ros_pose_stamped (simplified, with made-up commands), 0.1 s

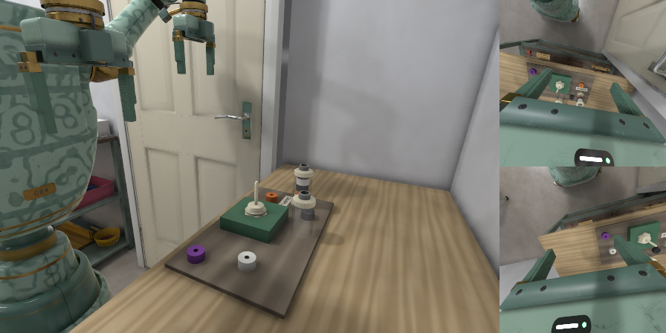R 410 -9 282, 0 0 -100, 0 100 0, 110. L 321 344 363, 0 0 -100, 0 100 0, 110. Base. Camera 790 -237 339, -44 84 -32, 88 47 2
right_pose: {position: {x: 0.4096, y: -0.0092, z: 0.2818}, orientation: {x: 0.000, y: 1.000, z: 0.000, w: 0.001}}
right_gripper: {position: 0.1100}
left_pose: {position: {x: 0.3208, y: 0.3438, z: 0.3629}, orientation: {x: 0.000, y: 1.000, z: 0.000, w: 0.002}}
left_gripper: {position: 0.1100}
base: {forward: 0.0000, left: 0.0000, turn_left: 0.000}

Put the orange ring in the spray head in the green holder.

right_pose: {position: {x: 0.4119, y: -0.0100, z: 0.2805}, orientation: {x: 0.000, y: 1.000, z: 0.000, w: 0.000}}
left_pose: {position: {x: 0.3229, y: 0.3427, z: 0.3625}, orientation: {x: 0.000, y: 1.000, z: 0.000, w: 0.000}}
base: {forward: 0.0140, left: -0.0023, turn_left: -0.040}
